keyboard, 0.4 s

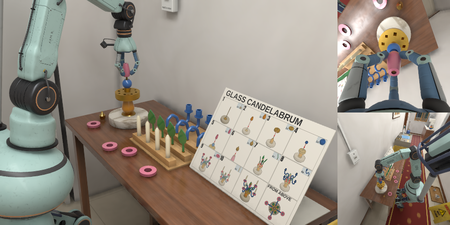R -183 438 1537, 0 100 0, 56 0 83, 26, tips 0 -21 146, 18 11 146, -17 11 146. Base. Camera 669, 0 38 93, 100 1 0

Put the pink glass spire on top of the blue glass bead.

> f14 x15 thumb 0 -10 5 index 14 8 8 middle -13 7 8
